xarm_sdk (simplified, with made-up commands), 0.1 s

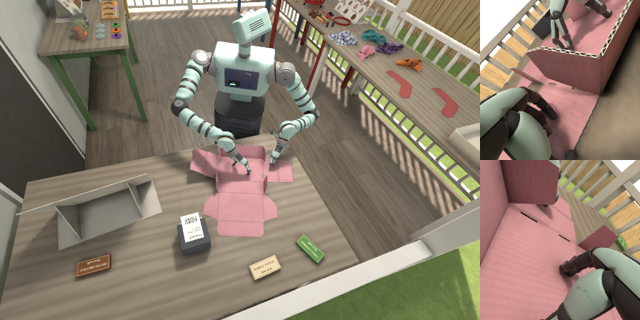R 525 67 813, 1 1 -100, 40 92 1, 81, tips 12 -9 104, 17 87 105, 3 90 104. L 445 237 801, 10 -3 -99, -95 30 -11, 29, tips 13 -11 91, 13 -67 91, 5 -36 62. Base. Camera 1263 75 1839, -61 -2 -79, -12 99 7
right.set_servo_cartesian([525.3, 67.3, 812.6, 179.4, 0.4, 156.4])
right.set_gripper_position(850)
right.move_thumb(12.1, -8.8, 103.7)
right.move_index(17.3, 87.2, 104.9)
right.move_middle(3.1, 89.6, 103.7)
left.set_servo_cartesian([444.8, 236.6, 800.8, -173.8, 0.2, -107.4])
left.set_gripper_position(302)
left.move_thumb(13.2, -10.7, 90.7)
left.move_index(13.0, -67.4, 91.3)
left.move_middle(5.1, -36.3, 62.2)
base.move(0.0, 0.0, 0.0)

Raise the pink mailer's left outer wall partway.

right.set_servo_cartesian([525.1, 66.0, 803.9, 181.1, 0.0, 156.5])
right.move_thumb(12.3, -8.9, 103.9)
right.move_index(17.4, 88.6, 105.0)
right.move_middle(3.5, 89.5, 105.0)
left.set_servo_cartesian([448.2, 235.8, 803.9, -173.6, 0.1, -107.4])
left.set_gripper_position(297)
left.move_thumb(13.0, -10.9, 90.7)
left.move_index(13.2, -67.7, 91.3)
left.move_middle(5.4, -37.2, 62.7)
